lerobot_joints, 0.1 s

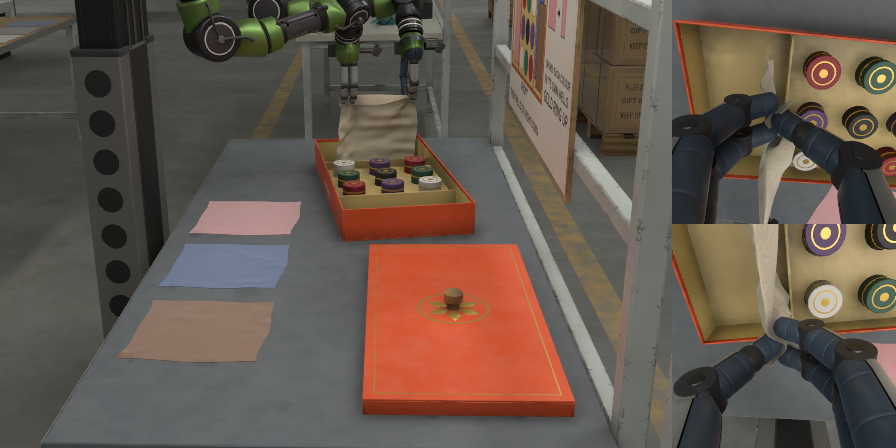R joints -35 9 93 37 -86 114, 425 105 1010, 0 0 -100, 24 -97 0, 0, tips 0 -9 145, 12 1 147, -12 1 146. L joints -1 15 85 38 -88 108, 579 143 1010, 0 0 -100, 24 -97 0, 0, tips 0 -1 142, 12 -12 145, -12 -11 145. Torso joints 820. Base. Camera 672 -2089 1480, -12 93 -34, 99 12 -2
{"right_j1.pos": -35.4, "right_j2.pos": 9.5, "right_j3.pos": 92.8, "right_j4.pos": 37.0, "right_j5.pos": -85.9, "right_j6.pos": 114.3, "right_grip.pos": 0, "right_thumb_x.pos": 0.0, "right_thumb_y.pos": -9.4, "right_thumb_z.pos": 145.4, "right_index_x.pos": 11.5, "right_index_y.pos": 1.4, "right_index_z.pos": 146.6, "right_middle_x.pos": -11.5, "right_middle_y.pos": 1.4, "right_middle_z.pos": 146.1, "left_j1.pos": -1.1, "left_j2.pos": 15.5, "left_j3.pos": 84.8, "left_j4.pos": 38.5, "left_j5.pos": -88.5, "left_j6.pos": 107.9, "left_grip.pos": 0, "left_thumb_x.pos": 0.0, "left_thumb_y.pos": -0.5, "left_thumb_z.pos": 142.5, "left_index_x.pos": 11.5, "left_index_y.pos": -11.9, "left_index_z.pos": 145.2, "left_middle_x.pos": -11.5, "left_middle_y.pos": -11.0, "left_middle_z.pos": 144.8, "t1.pos": 820.0, "forward.pos": 0.0, "left.pos": 0.0, "turn_left.pos": 0.0}

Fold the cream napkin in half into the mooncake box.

{"right_j1.pos": -35.0, "right_j2.pos": 9.3, "right_j3.pos": 92.9, "right_j4.pos": 37.0, "right_j5.pos": -86.2, "right_j6.pos": 114.0, "right_grip.pos": 0, "right_thumb_x.pos": 0.0, "right_thumb_y.pos": 16.8, "right_thumb_z.pos": 130.5, "right_index_x.pos": 11.5, "right_index_y.pos": -19.1, "right_index_z.pos": 135.3, "right_middle_x.pos": -11.5, "right_middle_y.pos": -17.2, "right_middle_z.pos": 136.0, "left_j1.pos": -1.6, "left_j2.pos": 15.6, "left_j3.pos": 84.5, "left_j4.pos": 38.4, "left_j5.pos": -88.0, "left_j6.pos": 108.1, "left_grip.pos": 0, "left_thumb_x.pos": 0.0, "left_thumb_y.pos": -19.1, "left_thumb_z.pos": 130.3, "left_index_x.pos": 11.5, "left_index_y.pos": 3.9, "left_index_z.pos": 138.3, "left_middle_x.pos": -11.5, "left_middle_y.pos": 3.8, "left_middle_z.pos": 137.7, "t1.pos": 820.0, "forward.pos": 0.0, "left.pos": 0.1, "turn_left.pos": 0.0}
